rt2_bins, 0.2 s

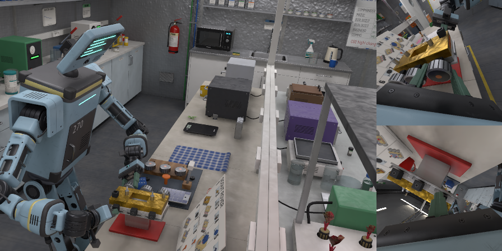R 408 -382 115, 28 90 -33, -77 0 -64, 0. L 405 -209 117, 26 -90 -33, -76 2 -65, 54. Base. Camera 846 -1487 953, -16 92 -37, 98 20 9

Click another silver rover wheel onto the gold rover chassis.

0 127 120 129 128 128 128 255 127 133 129 128 128 128 152 128 128 128
